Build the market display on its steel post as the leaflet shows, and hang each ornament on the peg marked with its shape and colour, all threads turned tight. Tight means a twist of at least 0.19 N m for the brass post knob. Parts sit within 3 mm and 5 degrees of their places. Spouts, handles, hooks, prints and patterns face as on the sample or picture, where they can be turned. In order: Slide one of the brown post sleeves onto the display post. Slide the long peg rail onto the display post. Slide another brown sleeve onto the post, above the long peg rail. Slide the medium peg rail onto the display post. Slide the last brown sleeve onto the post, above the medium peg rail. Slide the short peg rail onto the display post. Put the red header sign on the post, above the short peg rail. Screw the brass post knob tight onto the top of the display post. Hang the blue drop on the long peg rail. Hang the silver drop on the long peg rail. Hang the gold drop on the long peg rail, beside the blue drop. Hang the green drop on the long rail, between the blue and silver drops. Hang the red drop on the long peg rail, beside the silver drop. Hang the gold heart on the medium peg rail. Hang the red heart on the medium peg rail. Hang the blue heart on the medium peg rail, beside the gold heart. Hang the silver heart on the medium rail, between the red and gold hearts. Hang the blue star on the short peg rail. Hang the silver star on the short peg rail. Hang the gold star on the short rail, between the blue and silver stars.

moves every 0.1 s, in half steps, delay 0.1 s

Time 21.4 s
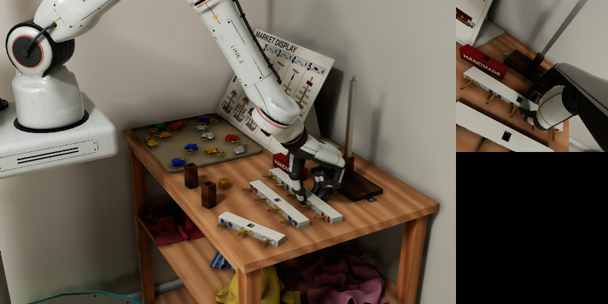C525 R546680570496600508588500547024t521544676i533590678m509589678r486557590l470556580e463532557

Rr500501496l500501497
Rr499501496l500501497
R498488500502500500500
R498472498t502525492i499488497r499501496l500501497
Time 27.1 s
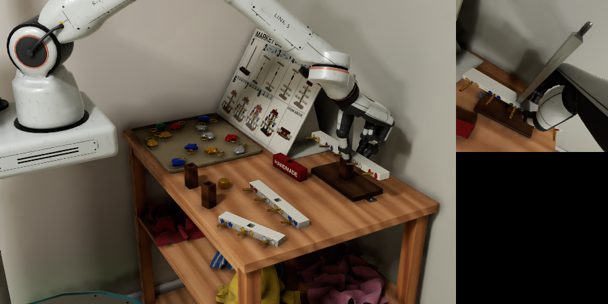C525 R577661587495599510589500546029t522541677i534592678m509591678r486561579l469560572e468537567

Rt500493500i500506500m500507500r500498505l501498505
Rt500495500l500498504
Rm500504500r500497510l501497508
Rl500499504
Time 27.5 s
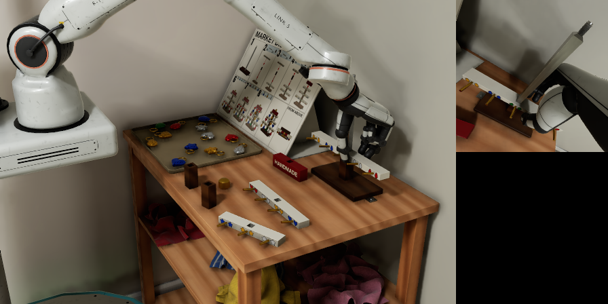C525 R576661587495599510589500546041t522535677i534597678m509598678r486559585l469557577e468538567

Rr500500505
Rr500500503l500500502
R496490498502500500500r500500503
R497476494504498502500l501500502
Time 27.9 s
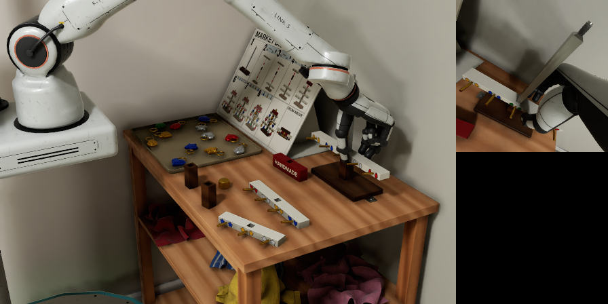C525 R576661587495599510589500546041t522535677i534598678m509598678r486558591l469557580e468538567

R495456484510494503500r500499502l501500502
R491440469516492503500l501500502
R474432452520490506500
R455432440523488508500r500500501l500499502
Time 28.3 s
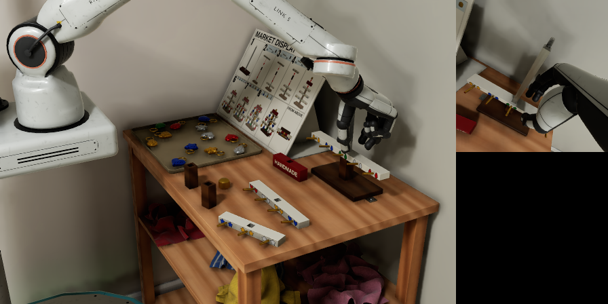C525 R574649582492598520586497550041t522535677i534598678m509598678r486557593l470557583e465534561

R433442436525486510500
R413458438525486510500
R398476445521486512500
R393492457517488512500
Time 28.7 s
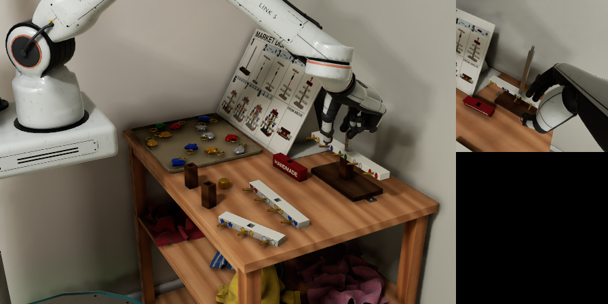C525 R556639569484592534581493558041t522535677i534598678m509598678r486557594l469556584e459529551

R389506464513488511500
R386514470511488511500
R384522476509490513500
R383530480505492512500
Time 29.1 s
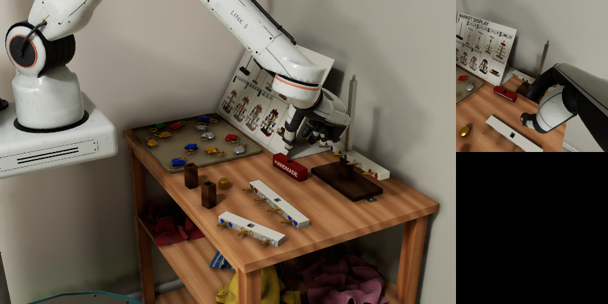C525 R531642563475588541577493563041t522535677i534598678m509598678r486557594l469556584e452524545

R387534486503492510500
R388538490503492510500
R388546494503492510500
R394550497501492510500
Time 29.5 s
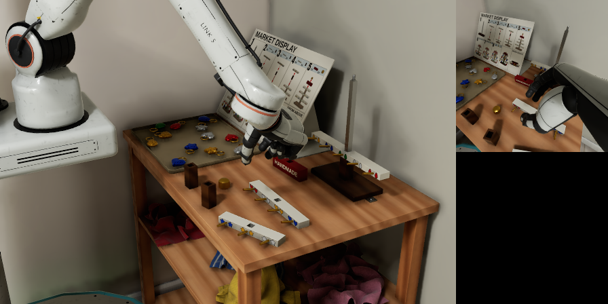C525 R510649561469585541575496566041t522535677i534598678m509598678r486557594l469556584e448522543

R403550502501494510500
R421548505501496508500
R443540507501496508500
R463530507499496506500
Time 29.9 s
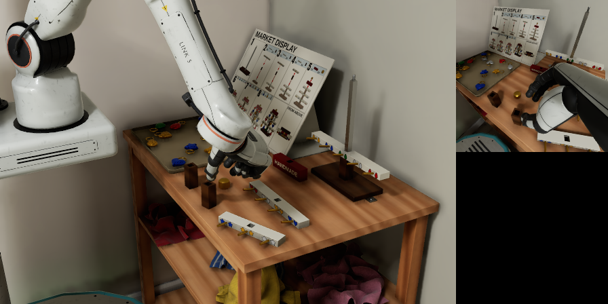C525 R490660561462582542573499569041t522535677i534598678m509598678r486557594l469556584e447523538

R479520506
hold
R498500502500498500500
R500498500
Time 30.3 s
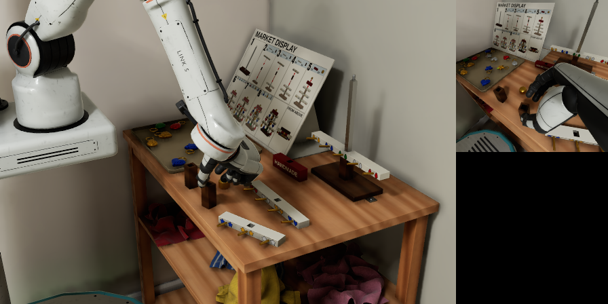C525 R487663562460582541572500570041t522535677i534598678m509598678r486557594l469556584e448524537

hold
R498506502t500502500i500499500m500498500
R496520506t500507499i499497500m500496499r500500497l501500498
R493530509t500503500i500499500m500498500r500500499l501500500
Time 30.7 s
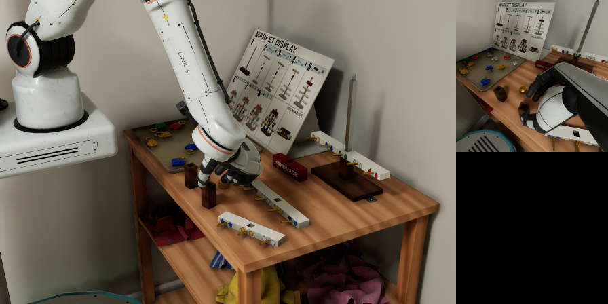C525 R487665562460582541572500570038t522537677i534597678m509596678r486557594l470556584e449526537

R491530511t500499500
R489528511m500501500r500500501
R489524511l500500501
R491518507
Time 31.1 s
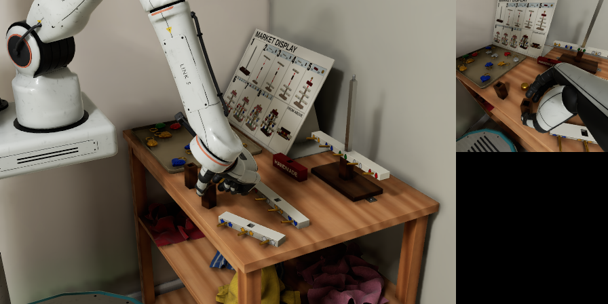C525 R485672565460582541572500570038t522537677i534596678m509596678r486557593l470556584e452529536

hold
R498500502
hold
hold
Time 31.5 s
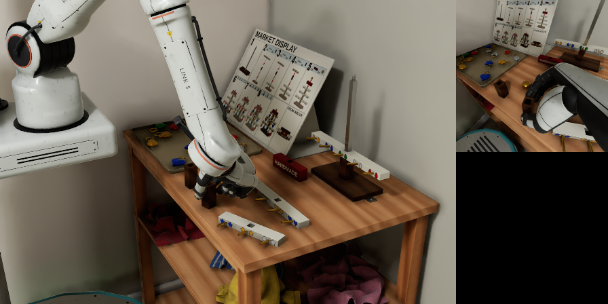C525 R484673565460582541572500570038t521536677i534597678m509596678r486557593l470556585e452530536

Rt500505500i500495500m500496500
hold
Ri500495500m500496500
Rt500504500i500495500m500496500
Rt500504500i500495500m500496500
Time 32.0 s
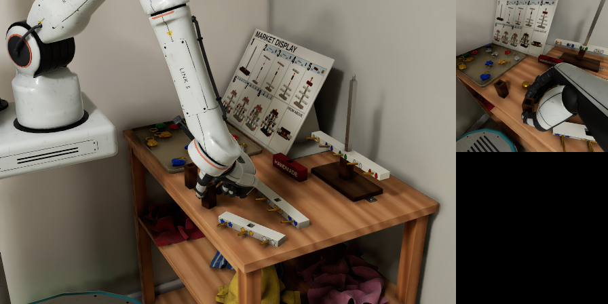C525 R485673565460582541572500570030t522541677i534592678m509592678r486557593l470556585e452530536

Ri500495500m500496500
Rt500499500i500498500m500495500
Rt500503499i499498499m500499499
Rt500510497i499496498m499498498r500501497l500500497
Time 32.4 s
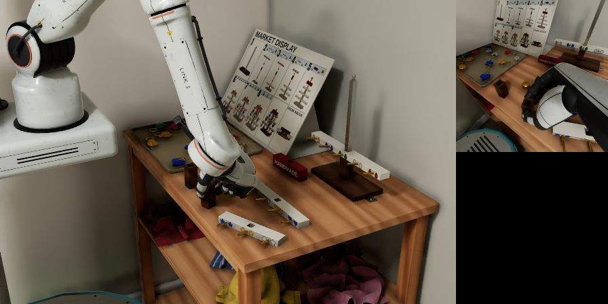C525 R485673565460582541572500570024t522542677i534588678m509588678r486557593l470556585e452529536

Rt501516496i499494498m499496498r500500496l501500496
Rt501515496m499494498r500500496
Ri499493498r500500496l501501496
Rr500500496l501501496
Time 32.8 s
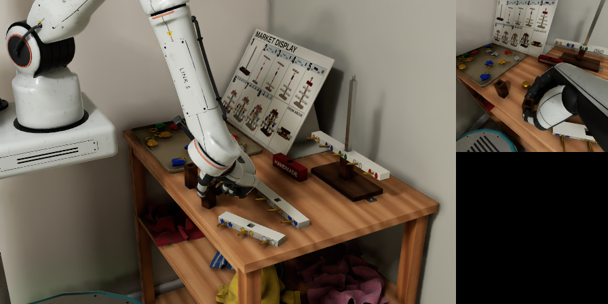C525 R485673565460582541572500570022t521545676i534588678m509589678r486557590l470556581e452530536

Rr499500496
Rr499501496l500501497
R502490500r499501496l500501497
R506474503500504500500
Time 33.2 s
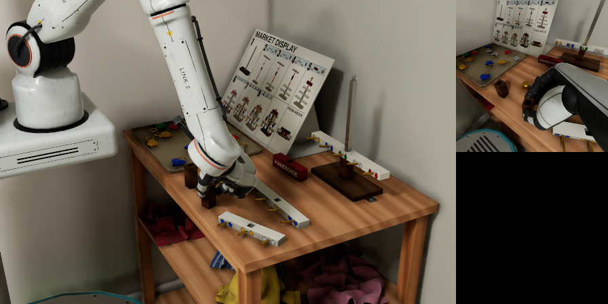C525 R485673565460582541572500570021t521545676i534588678m508588678r486557585l470557577e452530536

R518454506500506500500r500501497l500501497
R533436511500506498500
R553422517500508498500
R566412522500508498500r500502498l500501499
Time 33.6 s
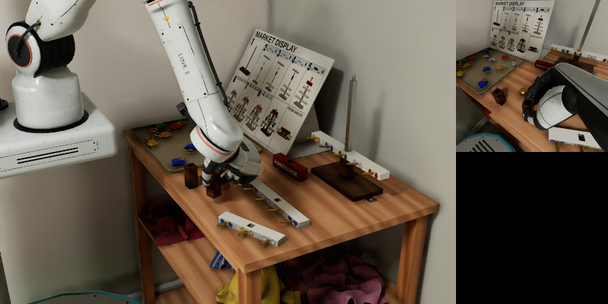C525 R491661567462582543575500567021t521545676i534588678m508588678r486558581l469558573e447521541

R574410524500508500500
R582410527502508500500
R584414527502506498500r499502499
R586418527502506498500
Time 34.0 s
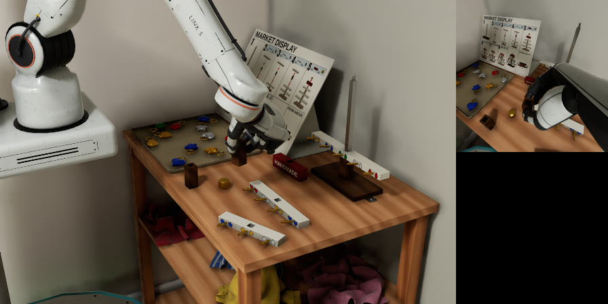C525 R508642572465583544578500562021t521545676i534588678m508588678r486560580l469559572e444515550

R588416528502508500500
R588420528502508500500
R588424530502508498500
R592424530502508498500
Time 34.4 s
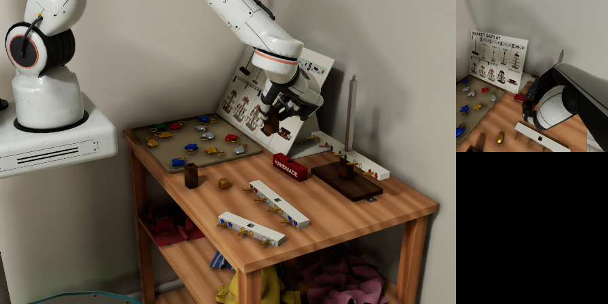C525 R528624578467582546581500559021t521545676i534588678m508588678r485561579l469559572e445515554

R592426530502508498500
R594428532500508498500
R594432532500510500500
R594434532502510500500
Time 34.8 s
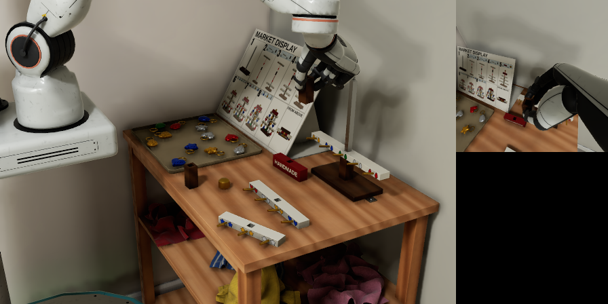C525 R547610584469582548584500555021t521545676i534588678m508588678r485561579l469559572e450518557

R590440530502510498500
R580452527500510498500
R562468521500510498500
R543486514502510498500
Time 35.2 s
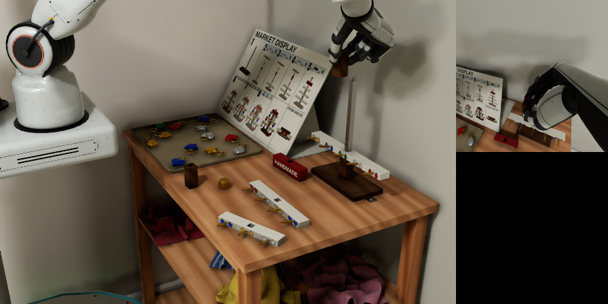C525 R567598591471582549587501549021t521545676i534588678m508588678r485561579l469559572e459527559

R521496508502508498500
R506500501
hold
hold
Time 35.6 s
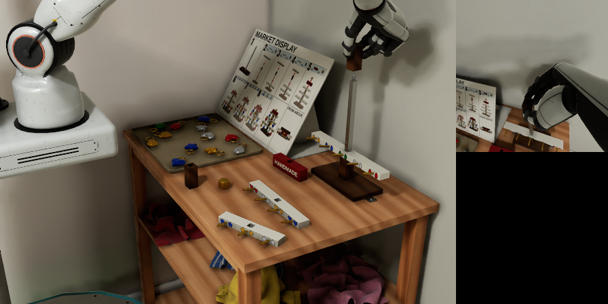C525 R573596593474582551589500545021t521545676i534588678m508588678r485561579l469559572e462530560

R498498500
R498500502498502500500
R500506502498502502500
R500512502498502504500
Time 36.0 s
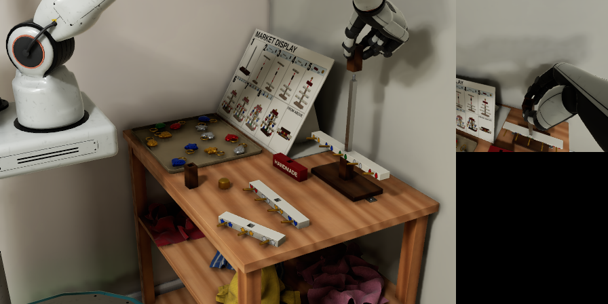C525 R573596593474582551590501544021t521545676i534588678m508588678r485561579l469559572e462530560

R500516500
R498516500500500502500
R496518500
R498520500
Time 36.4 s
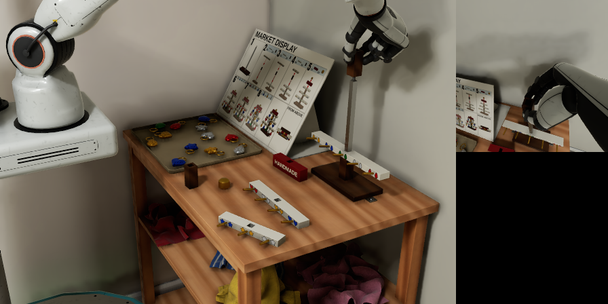C525 R574600593473582551590503544021t521545676i534588678m508588678r485561579l469559572e463531560

R498520500
R498528500
R496540502
R496554502
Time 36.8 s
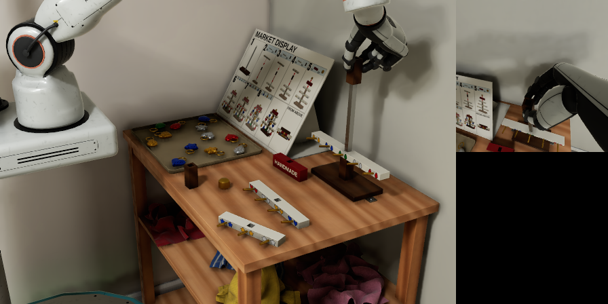C525 R574606593472582551590503544021t521545676i534588678m508588678r485561579l469559572e464533560

R498564502
R498570500
R496572500
R498570500
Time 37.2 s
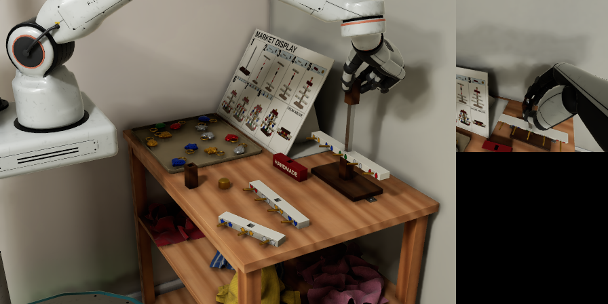C525 R574621593472582551590503544021t521545676i534588678m508588678r485561579l469559572e467538559

R498572500
R498572500
R498570500
R498564500
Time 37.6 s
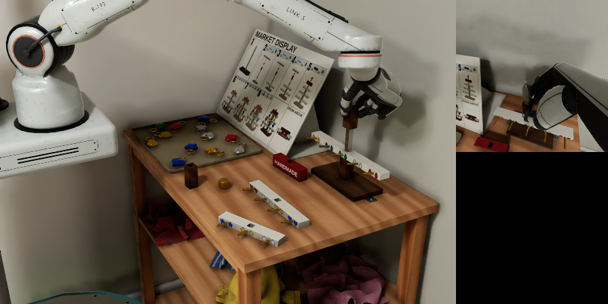C525 R574635593472582551590503544021t521545676i534588678m508588678r485561579l469559572e470543558

R498552500
R496540500
R498524500
R498512502
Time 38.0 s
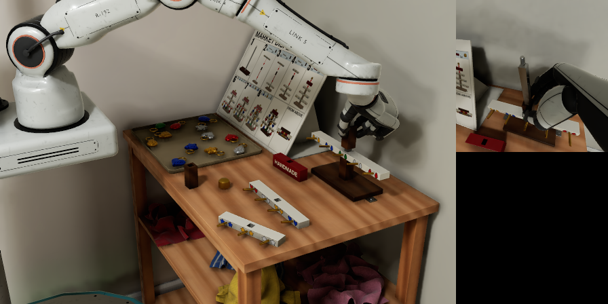C525 R574649593472581551590503544021t521545676i534588678m508588678r485561579l469559572e473550558

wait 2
Rt501509498i499494499m500495498
Rt500503499i500498499m500498499
Rt500499500i500501500m500501500
Rt500499500i500502500m500502500
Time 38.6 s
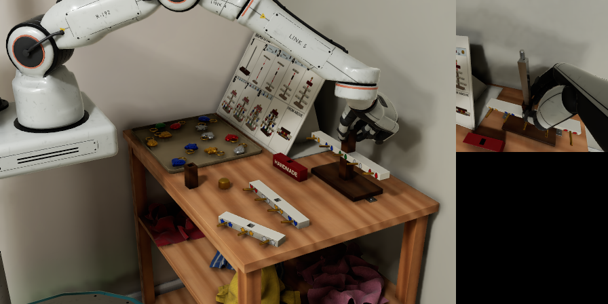C525 R574650593472582551590503544024t521543676i534588678m509589678r485561579l469559572e474550558

Rt500499500i500502500m500502500
Rt500498500i500503500m500503500
Rt500494500i500506500m500505500r500499502l500499502
Rt500492500i500508500m500507500l500500504
Rr500497508l500499505
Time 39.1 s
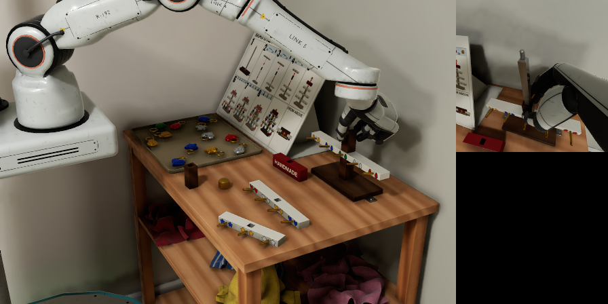C525 R574650593472582551590503544035t521538676i534595678m509595678r486560581l468559574e474550558

Rr500498505l502497508
Rr501496506
Rr501497505l501499503
R498494498l500500503
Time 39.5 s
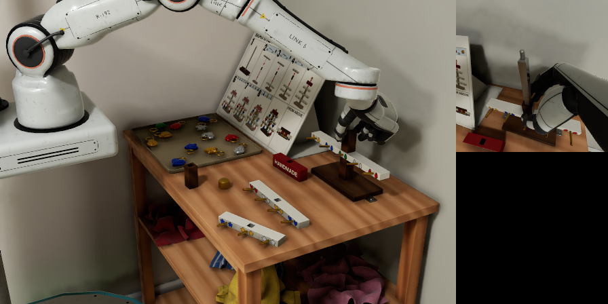C525 R574650593472582551590503544042t521535676i534598678m509598678r486556589l470556582e474550558

R501484492498502498500r500500503
R504468482499504494500r499501502
R507454464499508490500l501499501
R509446443497514486500r500501502l501499501
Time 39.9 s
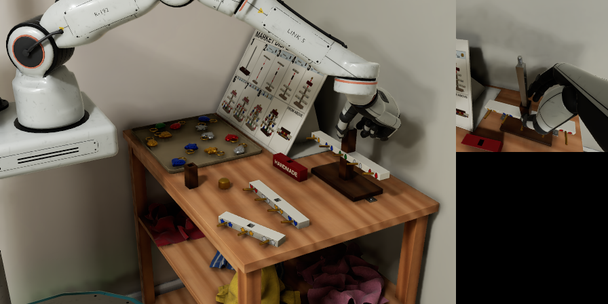C525 R575644589478583551591500541042t521535676i534598678m509598678r486556592l469556584e471546557

R501452420495520486500r500501502
R484470402493524487500
R460496402491524489500
R435518412485518491500
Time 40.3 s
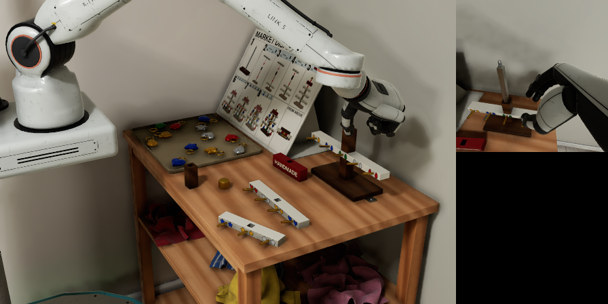C525 R573638568495587549597491525042t521535676i534598678m509598678r486557594l470555585e462533551

R413534432480508494500
R404542450476500496500
R399550465474492498500
R395556479472486500500
